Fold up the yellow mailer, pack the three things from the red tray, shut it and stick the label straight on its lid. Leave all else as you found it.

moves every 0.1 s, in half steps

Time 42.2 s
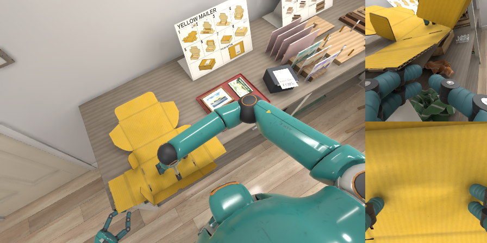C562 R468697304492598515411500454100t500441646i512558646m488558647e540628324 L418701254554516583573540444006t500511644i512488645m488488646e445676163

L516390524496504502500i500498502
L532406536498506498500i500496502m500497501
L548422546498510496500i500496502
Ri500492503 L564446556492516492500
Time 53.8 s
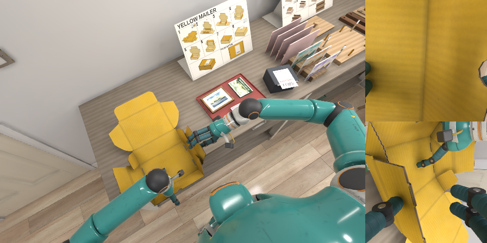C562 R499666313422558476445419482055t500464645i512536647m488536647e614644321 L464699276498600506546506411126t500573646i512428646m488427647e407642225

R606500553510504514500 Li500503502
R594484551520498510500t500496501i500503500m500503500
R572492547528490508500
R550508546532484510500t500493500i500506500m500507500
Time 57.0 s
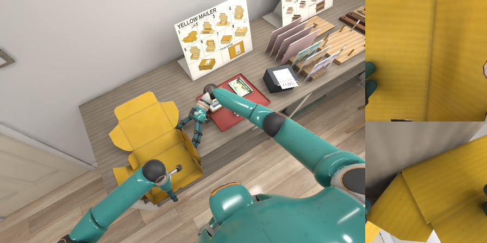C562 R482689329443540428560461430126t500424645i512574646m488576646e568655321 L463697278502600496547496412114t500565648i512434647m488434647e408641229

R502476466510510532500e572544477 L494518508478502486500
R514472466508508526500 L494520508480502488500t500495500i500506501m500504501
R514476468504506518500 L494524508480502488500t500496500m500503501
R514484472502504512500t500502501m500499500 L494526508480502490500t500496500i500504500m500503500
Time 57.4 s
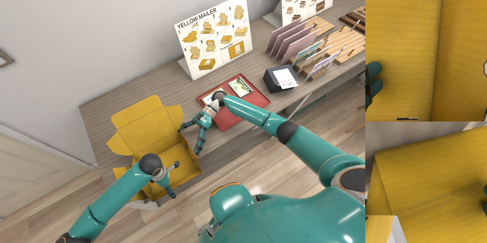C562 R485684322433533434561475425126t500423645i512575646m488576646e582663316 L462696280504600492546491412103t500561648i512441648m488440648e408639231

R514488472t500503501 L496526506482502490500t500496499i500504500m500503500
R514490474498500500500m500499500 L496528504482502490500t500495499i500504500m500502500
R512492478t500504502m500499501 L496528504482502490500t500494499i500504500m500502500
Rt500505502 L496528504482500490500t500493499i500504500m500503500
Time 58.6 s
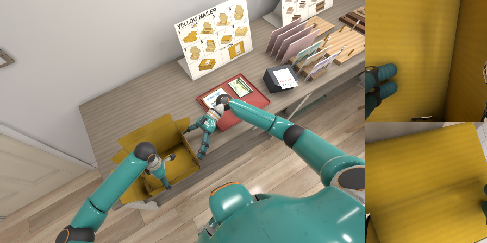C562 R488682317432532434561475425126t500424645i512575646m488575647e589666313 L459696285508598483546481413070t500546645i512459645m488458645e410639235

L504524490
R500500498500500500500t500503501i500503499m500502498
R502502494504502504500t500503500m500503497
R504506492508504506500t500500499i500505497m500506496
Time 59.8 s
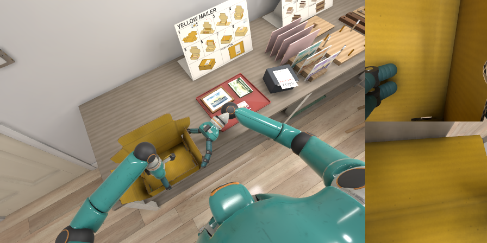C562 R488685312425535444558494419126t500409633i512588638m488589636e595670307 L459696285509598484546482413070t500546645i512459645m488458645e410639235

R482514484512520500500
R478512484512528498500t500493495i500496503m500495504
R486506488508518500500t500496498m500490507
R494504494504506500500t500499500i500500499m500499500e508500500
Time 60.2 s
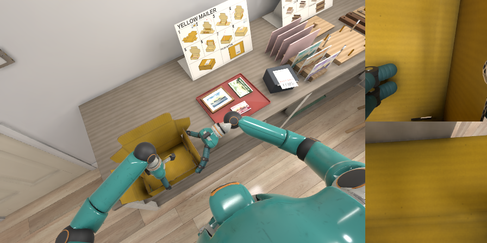C562 R485687309418538457546500411126t500400627i512587639m488587639e599673302 L459696285509598484546482413070t500545645i512459645m488458645e410639235

R496502502t500505505i500499500m500499500
R496502502t500506505
R498504502t500506505
R500508500i500499501m500498501
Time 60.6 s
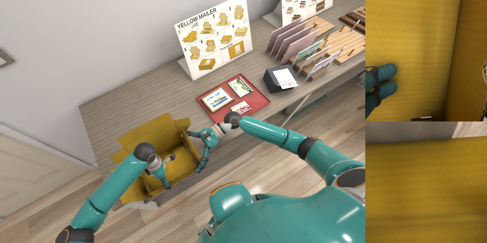C562 R485687310418538458545500411126t500402629i512587638m488588637e600673303 L459696285509598484546482413070t500545645i512459645m488458645e409639235

R500510502t500504503i500499501m500497502
R500512502
Ri500498501m500497502
hold
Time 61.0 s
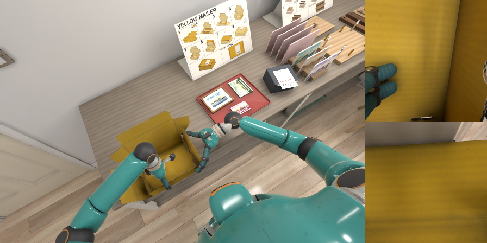C562 R485688310418538458546501411126t500403630i512586638m488587638e600673302 L459696285509598484546482413070t500545645i512459645m488458645e410639235

hold
L506514486494500496500t500491500
L508498482500502498500t500492500i500505502m500503502
L500462486500506490500t500496500i500501501m500504501
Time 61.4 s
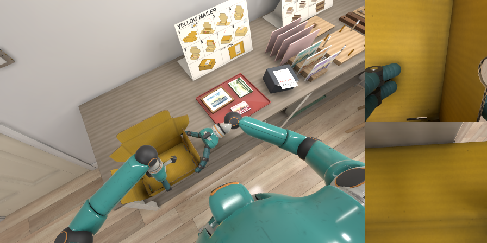C562 R485688310418538458546501411126t500403630i512586638m488586638e600673302 L460695283508599486544484412061t500539645i512463646m488459646e409639233

L488422492504508480500t500502500i500496501m500501501
L474390492522516466500t500505500i500494500m500497500
L464384486542522456500t500503500i500496500m500499500
L450400476550518456500e455448348
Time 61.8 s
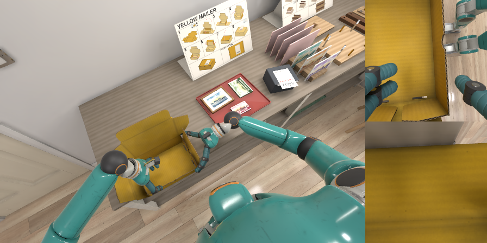C562 R485688310418539458546501411126t500403630i512586639m488586638e600673302 L455672281532595504530494405067t500543645i512458647m488458646e400630219

Ri500498502m500497502 L440424466550510462500i500501500
L422448453542504464500t500496500i500503500m500503500
Rt500504503i500497502m500496502 L404464441532502466500e507436344
L396474437526500468500t500497500e517424370
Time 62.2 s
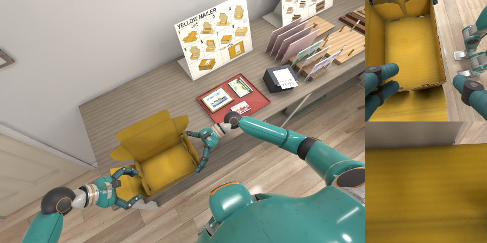C562 R485688310418539458546501411126t500403630i512585639m488586639e600672302 L438660272556578528529514405062t500540645i512461647m488460646e397618184

Ri500497501 L396480437524498470500
Rt500505504i500497502m500496502 L398486437526498468500t500498500i500501500m500501500
Rt500506504i500496502 L398490435532498466500t500495500i500504500m500504500
Rm500495502 L414506445540498468500i500505500m500505500e528582450
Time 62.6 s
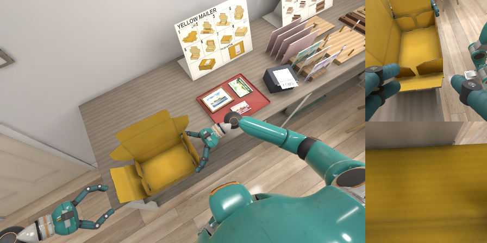C562 R485688310418539458546501411126t500404630i512585640m488585639e600673302 L416656260571555545536527411057t500537645i512463647m488463646e402612166

L450534470550496474500t500495500i500505500m500505500e536630464
Rt500506504i500495502m500494503 L484568498556496486500t500495500i500505500m500505500e544648484
Rt500507505i500494503 L504604518558500502500i500505500m500505500e550646506
L522616532556506514500i500503500m500502500e550630528
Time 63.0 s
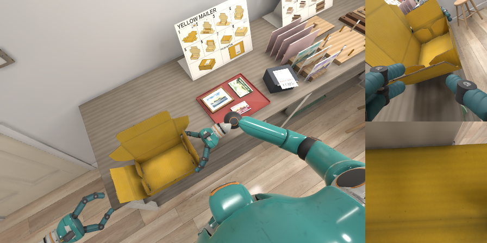C562 R485688310418539458546500411126t500404631i512583640m488584640e600672302 L413671261573527562539558429046t500532645i512468647m488468647e411641162

Rt500508505i500494503m500494503 L540612542550512522500i500502500m500502500e544610544
Rt500508505i500493503m500493503 L540582538538512522500t500497500i500502500m500502500e532574542
Rt500509506i500492504m500492504 L524542520518506512500t500499500i500501500
Ri500491504m500492504 L506510506506502504500m500501500
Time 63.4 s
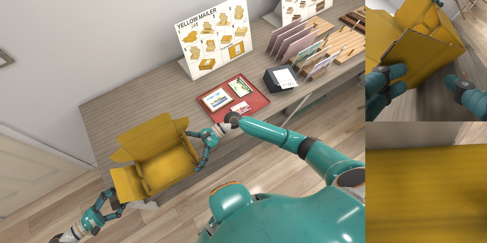C562 R485688310418539458546500411126t500406632i512582641m488582640e600672302 L419684267574520564528577443043t500530645i512470647m488470647e418657169

Lt500501500
hold
L510498506510504508500t500505500i500496500m500496500
L534494522536516526500
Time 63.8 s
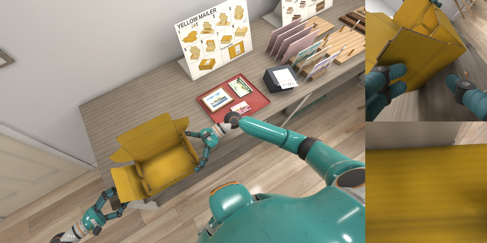C562 R485688310418539458546500411126t500406632i512581641m488582641e600672302 L421684268575520563522582448047t500533645i512469647m488469647e418658170

L556492536556524538500t500507500i500493500m500493500
L566494539564526540500i500495500m500495500
L564494534552526540500t500505500i500494500m500495500
L552490532522522546500i500495500e484492518
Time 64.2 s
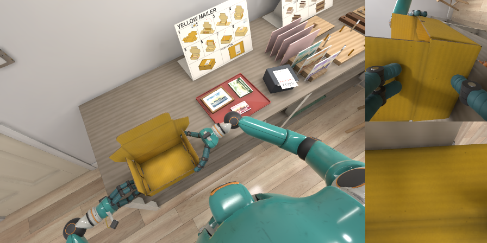C562 R485688310418539458546500411126t500406632i512581641m488582641e600672302 L435682275581519555488598484059t500539645i512463647m488463647e423666176

L538486528494518550500
L524490518478516550500
L520496516472514548500i500497500
L518502514470510548500i500497500
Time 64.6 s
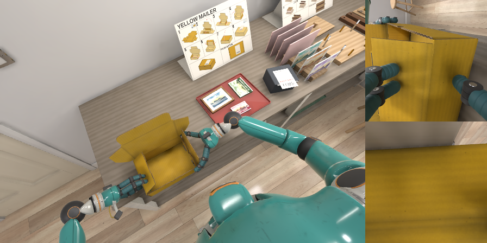C562 R485688310418539458546500411126t500406632i512581641m488582641e600672302 L439682278575551542455586475061t500540645i512461646m488462646e413656180

Rt500507505i500491504 L518508514472508550500t500498500i500501500m500502500
L520516512472508550500t500494500i500506500m500504500
L518524512474504548500t500487498i500511499m500509499
L516528508480500548500t500482496i500515498m500514498
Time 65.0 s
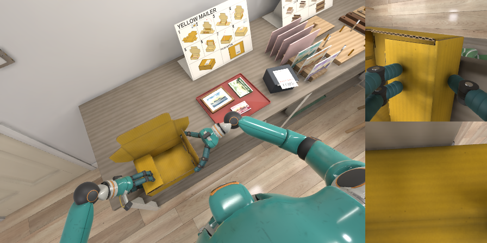C562 R485688310418539458546500411126t500406632i512581641m488581641e600672302 L443685280552581526427558464052t500534645i512465646m488465646e405647191

L512530506486496548500t500491498i500508499m500508499
L508530502488496548500t500495500i500506500m500505500
L506532502490496546500t500501502i500501501m500501501
L502528500492496538500
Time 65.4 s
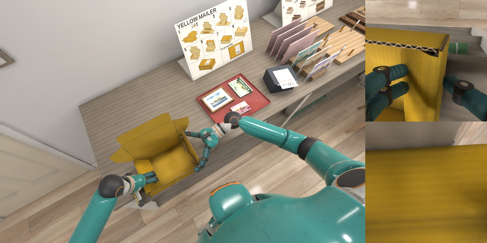C562 R485688310418539457546500411126t500406632i512581642m488581641e600672302 L443692280516597519412522458039t500528644i512471646m488472646e404645200

L498520498496498528500t500497500i500503500m500502500
L494512496498498520500m500504500
L492506494498498512500i500505500
L492504494t500498500m500504500
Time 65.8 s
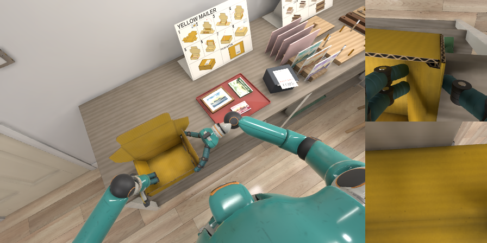C562 R485688310418539458546500411126t500406632i512581642m488581641e600672302 L442694280503598518411510456035t500525644i512473646m488474646e404645204

L490502496500500502500t500498500i500504500
L490500496502500502500t500497500i500505500m500505500
L492500496t500496499i500506499m500505499
R500504500i500491504m500493503 Lt500495499i500507499m500506499
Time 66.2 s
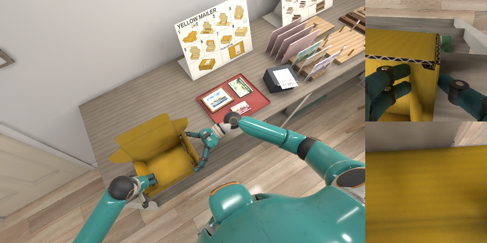C562 R485688310418539458546500411126t500406632i512580642m488581641e600672302 L440694279502598518411510456029t500522644i512475646m488476646e404645203

Lt500494499i500508498m500507498
Lt500495499i500508498m500507498
Lt500494499i500509498m500508498
Lt500493498m500508498
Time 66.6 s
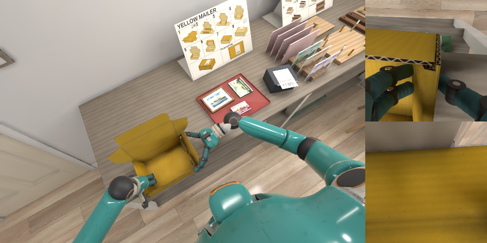C562 R485688310418539458546500411126t500406632i512580642m488581641e600673302 L440694279502598518411510456022t500518644i512478646m488479646e404645202

Lt500493498i500509498
Lt500491497i500510498m500509498
hold
Lt500489496i500511497m500510497
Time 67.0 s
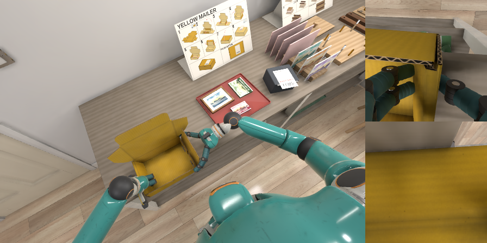C562 R485688310418539458546500411126t500405632i512580642m488580641e600673302 L440694279502598518411510456020t500518644i512480646m488481646e404645202

Lt500488496i500511497m500510497
L498500498506500494500t500487495i500512496m500511497
L496500496516500484500t500486495
L492498494520500472500t500485494i500513495m500513496
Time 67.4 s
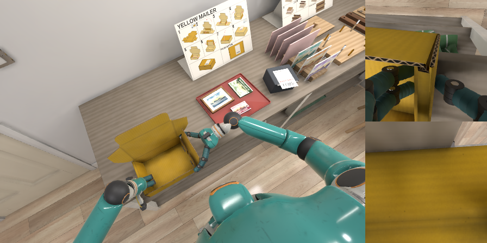C562 R485688310418539458546500411126t500405632i512580642m488580641e600673302 L440694278510596525412520457019t500516643i512480646m488480646e403644198

L490498496516502464500t500485494i500515495m500514495
L490498498510502466500t500486494i500516494m500516494
L496498500506500480500t500487495i500517494m500518493
L500500500500500500500t500487495i500517494m500518493
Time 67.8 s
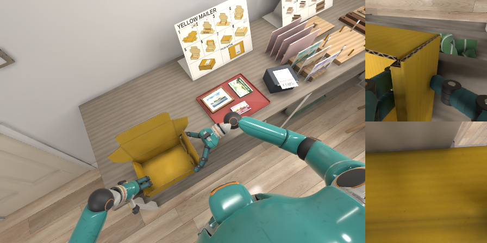C562 R485688310418539458546500411126t500405632i512580642m488580641e600673302 L439694278527591531417539459011t500512642i512484646m488483646e403643188

L504500502494500520500
L508502504490498530500t500485494i500515494m500517493
L508502504484500530500t500484493i500515494
L506502504484500522500t500481491
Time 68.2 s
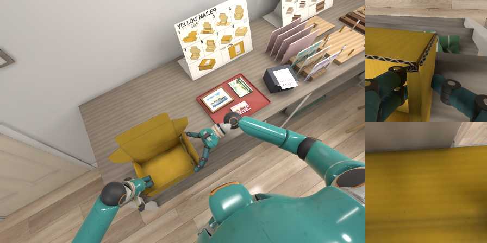C562 R485688310418539458546500411126t500405632i512580642m488580641e600672302 L439694278508597522411518457007t500513643i512488645m488488644e403643196

L504500502490500512500t500480490m500515494
Lt500479489i500512495
Ri500490504m500494503
Lm500513495
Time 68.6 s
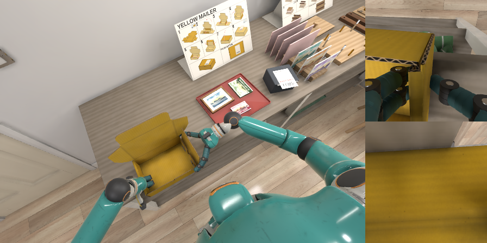C562 R485688310418539457546500411126t500405632i512580642m488580641e600672302 L439694278505598520411513457004t500511643i512490644m488490644e403643200

R500502502t500505503i500493503m500496502 Li500512495
R508500512500502500500t500502501i500498501m500499501
R516494522498504498500t500499499i500501499m500501499 L502500502
R522488524496506498500t500498498i500503498m500502498
